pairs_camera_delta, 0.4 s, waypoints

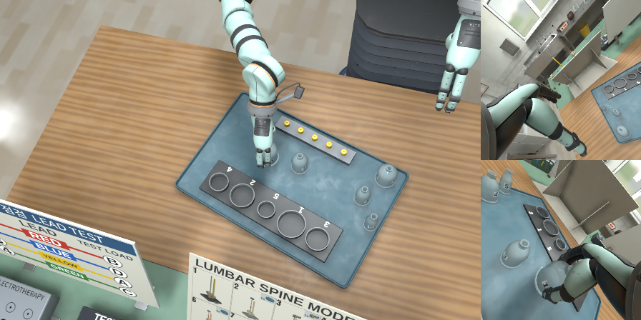R 64 -19 1146, 11 41 91, -18 91 -38, 46, tips 13 8 104, 20 67 105, 5 67 105. L 333 -129 780, 11 42 90, 26 -89 38, 81, tips 13 10 103, 18 -89 104, 3 -90 105. Camera 1103, -11 -41 -90

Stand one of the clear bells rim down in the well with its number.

R: position x=+32 y=+99 z=-48 rotation rx=-0.4 ry=-0.1 rz=+0.1 grip=-15 thumb thumb_x=+1 thumb_y=+14 thumb_z=-1 index index_x=-1 index_y=-6 index_z=+0 middle middle_x=+0 middle_y=-7 middle_z=-2 | L: position x=+0 y=+0 z=+0
